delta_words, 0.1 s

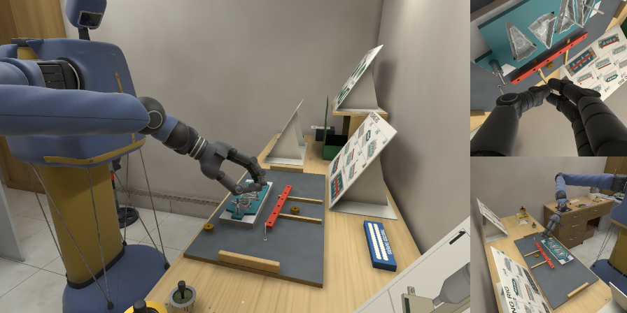R 57 305 687, 83 56 3, 40 -63 66, 0, tips 0 -8 176, 15 7 177, -15 6 177. Base. Camera 428, 0 31 95, 100 2 0

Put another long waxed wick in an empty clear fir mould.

R left 18 down 3 away 46 cw 7 open 1t500503499i500497499m500497499 B500500500
